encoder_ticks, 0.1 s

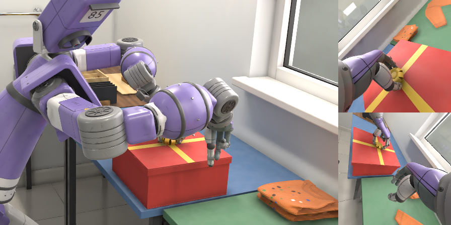R joints -25 98 67 102 120 -71 -42, 460 -335 212, -1 0 -100, 51 86 0, 32, tips 15 23 124, 24 70 125, 7 71 125, -10 40 66. L joints 126 22 -91 126 57 -91 93, 440 -35 150, 0 2 -100, -98 19 0, 43, tips 15 -18 124, 24 -75 126, 6 -76 125, -10 -43 56. Torso joints 350. Base. Camera -46 -1516 753, 29 90 -32, 96 -29 6
1760,3159,2813,3208,3419,1242,1565,32,15,23,124,24,70,125,7,71,125,-10,40,66,3480,2297,1011,3476,2692,1010,3102,43,15,-18,124,24,-75,126,6,-76,125,-10,-43,56,350,0,0,2048

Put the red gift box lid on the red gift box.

1760,3159,2813,3208,3419,1242,1565,32,15,23,124,24,69,126,7,71,125,-10,40,66,3476,2297,1007,3480,2680,1011,3107,28,17,-38,120,24,-66,124,6,-66,123,-10,-43,56,350,0,0,2048
